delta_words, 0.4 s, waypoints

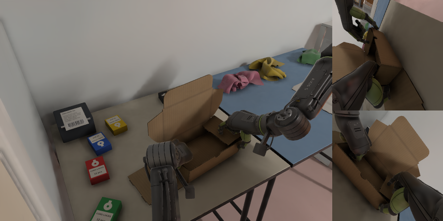R 188 557 606, -10 94 33, -72 -30 63, 37, tips 15 12 125, 15 84 126, 7 44 73, -10 40 65, -22 39 58. L 0 614 546, -33 87 36, -76 -2 -65, 0, tips 10 -33 109, 20 -45 105, 7 -46 63, -10 -43 53, -22 -42 50. Base. Camera 616, -2 59 81, 100 3 0

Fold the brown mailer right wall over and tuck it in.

R left 3 down 6 away 4 cw 2 tipright 1 close 36t501529495i503470495m500500496r500500496l501501496 L down 20 near 3 tipnear 2 tipright 2t510478486i503511491m500501500r499500502l501501501 B500500500
